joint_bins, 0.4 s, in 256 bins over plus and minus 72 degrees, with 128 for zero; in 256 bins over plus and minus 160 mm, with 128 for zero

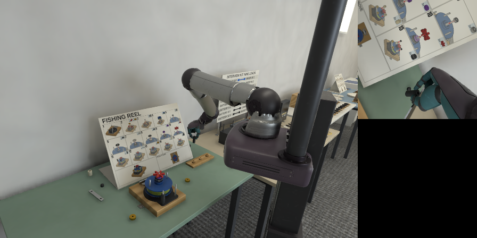R joints 24 86 -48 81 -50 -52 42, 458 -454 96, 0 -30 -95, 100 -1 1, 5, tips 15 32 124, 16 58 125, 6 45 62, -10 42 56, -22 41 51. Torso joints 937. Base. Camera 17 857 732, 36 -86 -35, -91 -41 6

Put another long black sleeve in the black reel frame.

121 120 129 162 145 121 115 0 128 128 128 128 128 128 128 128 128 128 128 128 128 128 128 128 128 128 128
